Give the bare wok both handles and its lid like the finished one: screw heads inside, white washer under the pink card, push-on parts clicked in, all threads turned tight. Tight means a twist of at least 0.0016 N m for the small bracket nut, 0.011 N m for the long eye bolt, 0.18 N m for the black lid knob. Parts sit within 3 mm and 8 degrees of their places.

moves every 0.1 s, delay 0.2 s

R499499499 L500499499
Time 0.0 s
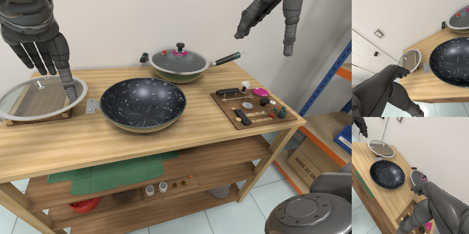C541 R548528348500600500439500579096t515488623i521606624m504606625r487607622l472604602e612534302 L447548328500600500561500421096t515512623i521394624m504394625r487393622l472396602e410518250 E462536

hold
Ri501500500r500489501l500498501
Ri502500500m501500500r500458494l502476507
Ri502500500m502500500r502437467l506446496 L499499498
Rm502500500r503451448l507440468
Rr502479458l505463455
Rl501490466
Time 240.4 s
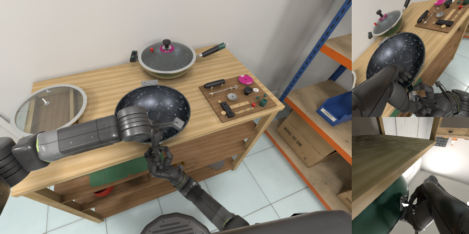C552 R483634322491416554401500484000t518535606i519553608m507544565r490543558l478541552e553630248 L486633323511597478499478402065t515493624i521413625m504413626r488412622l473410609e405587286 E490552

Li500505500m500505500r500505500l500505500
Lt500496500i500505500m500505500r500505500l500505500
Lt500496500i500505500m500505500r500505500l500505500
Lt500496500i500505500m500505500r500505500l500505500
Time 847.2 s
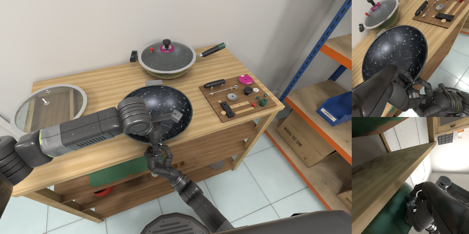C552 R483640328488439578401501486003t514534606i523559608m506544576r490541568l479540561e553630236 L485634323512593466500466406048t515483624i521422625m503417625r488425621l472410609e406587286 E490552

Rt503505499i497494498
Rt504505499i496495498
Ri497497499
Rt503503499
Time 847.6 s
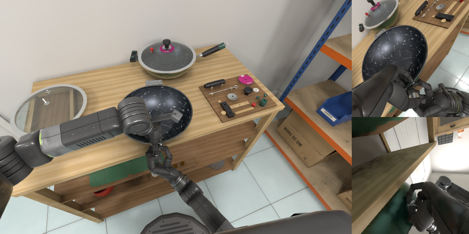C552 R483640328488439578401501486000t510537605i526553607m506544576r490541568l479540561e553630236 L485634323512593466500466406048t515483624i521422625m503417625r488425621l472410609e406587286 E490552

Rt503502499i498498499
Rt504502499i498498499 Lm501502500
Rt504502498i497498498
Rt504502498i497498498
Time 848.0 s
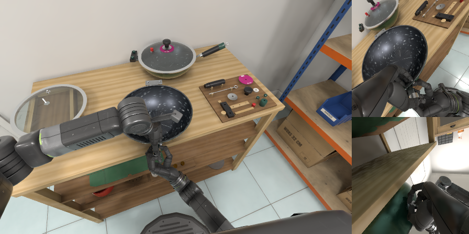C552 R483640328488439579401502486000t513537606i524553608m506544576r490541568l479540561e553630236 L485634323512593466500466406048t515483624i521422625m503417625r488425621l472410609e406587286 E490552

Rt504503498i497497498
R500498500
Rt503503499
Rt502499499i500502500 Lm500502500
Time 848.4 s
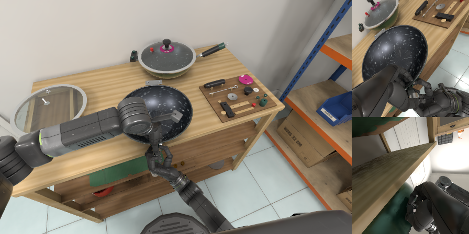C552 R483640327488439578401501486000t517536606i520554608m506544576r490541568l479540561e553630236 L485634323512593466500466406048t515484624i521423625m504417625r488425621l472410609e406587286 E490552

Rt501498499i499505500
Ri500505500
Rt497499500i503503500
Rt493500500i506500500
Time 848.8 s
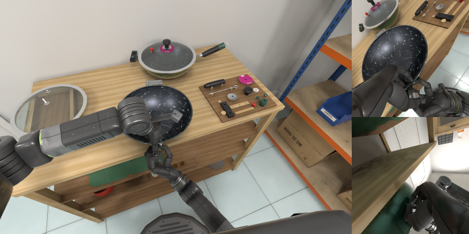C552 R483640328488439578401501486002t519534605i518557608m506544576r490541568l479540561e553630236 L485634323512593466500466406048t515483624i521423625m504417625r488425621l472410609e406587286 E490552

Rt491501500i508497500
Rt493502500i505496500
Rt497503501i501496500
Rt502504500i498495499
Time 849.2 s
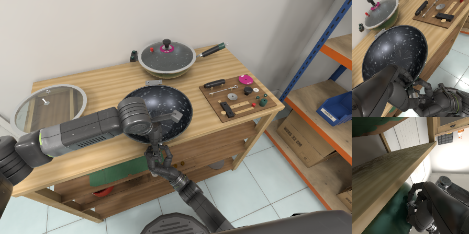C552 R483640328488439578401501486001t511535605i526557608m506544576r490541568l479540561e553630236 L485634323512593466500466406048t515483624i521423625m504417625r488425621l472410609e406587286 E490552

Rt504505499i497494499
Rt504504499i497496499
Rt504503499
hold
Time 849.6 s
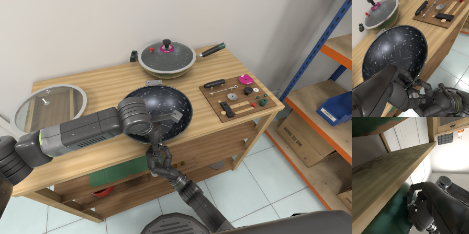C552 R483640328488439578401501486000t510537606i525552608m506544576r490541568l479540561e553630236 L485634323512593466500466406048t515483624i521423625m504417625r488425621l472410609e406587286 E490552

Rt505503498i498498498
Rt506502498i497498498 Lr500502499
hold
Rt506503498i497498498
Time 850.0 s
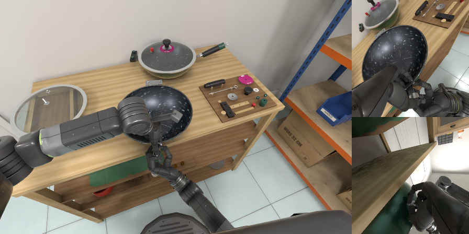C552 R483640328488439578401502486000t511537606i523554609m506544576r490541568l479540561e553630236 L485634323512593466500466406048t515483624i521423625m504417625r488425621l472410609e406587286 E490552

Lr500501500
Rt504503499
hold
Rt502500499i500500499 Lm500502500
